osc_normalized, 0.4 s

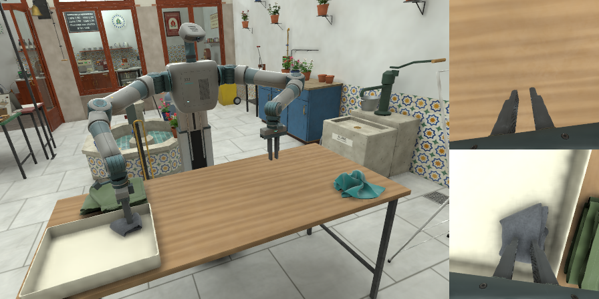R 677 -503 50, 0 0 -100, -100 -2 0, 26. L 607 246 143, 0 1 -100, 0 -100 -1, 24. Base. Camera 1702 -407 728, -87 31 -39, 36 93 -7

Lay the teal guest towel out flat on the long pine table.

[-0.002, 0.003, 0.215, 0.000, 0.000, 0.000, 0.60, 0.000, 0.000, 0.000, 0.000, 0.000, 0.000, 0.63, 0.000, 0.000, 0.000]
